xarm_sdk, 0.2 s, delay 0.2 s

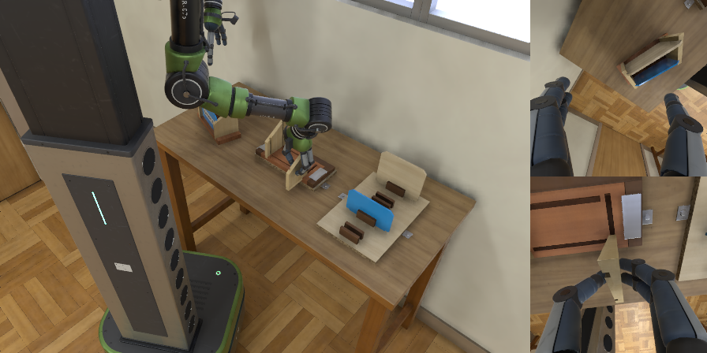R 195 -426 84, -1 -5 -100, -54 -84 5, 6, tips 0 -15 144, 12 7 146, -12 8 146. L 561 -79 254, 0 0 -100, -100 0 0, 126, tips 0 75 145, 12 -74 147, -12 -74 147. Base. Camera -771 -526 968, 71 15 -69, 19 -98 -1
right.set_servo_cartesian([194.8, -426.1, 84.2, 177.3, -1.1, -32.8])
right.set_gripper_position(40)
right.move_thumb(0.0, -15.3, 143.7)
right.move_index(11.5, 7.4, 145.9)
right.move_middle(-11.5, 7.9, 146.0)
left.set_servo_cartesian([561.5, -79.0, 254.3, 179.9, 0.1, -90.0])
left.set_gripper_position(850)
left.move_thumb(0.0, 75.2, 145.4)
left.move_index(11.5, -74.1, 146.5)
left.move_middle(-11.5, -74.1, 146.5)
base.move(0.0, 0.0, 0.0)

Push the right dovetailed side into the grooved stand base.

right.set_servo_cartesian([237.7, -453.0, 84.1, 177.3, -1.1, -32.8])
right.set_gripper_position(0)
right.move_thumb(0.0, 3.8, 134.7)
right.move_index(11.5, -12.4, 135.1)
right.move_middle(-11.5, -9.2, 137.6)
left.set_servo_cartesian([561.5, -79.1, 254.3, 179.9, 0.1, -90.0])
base.move(-0.1, 0.1, 0.0)
